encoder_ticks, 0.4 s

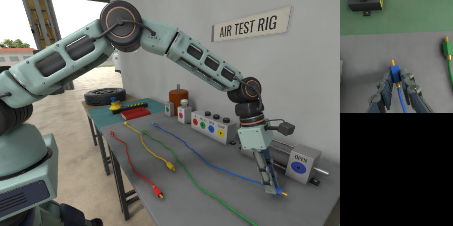R joints 20 57 -11 68 -14 44 61, 611 -380 51, 6 -38 -92, -97 -23 4, 18. Torso joints 373. Base. Camera 186 -521 409, 51 79 -34, 83 -55 -5
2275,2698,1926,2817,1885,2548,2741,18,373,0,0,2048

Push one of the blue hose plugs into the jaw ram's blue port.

2325,2679,1997,2834,1840,2503,2554,0,374,0,0,2048
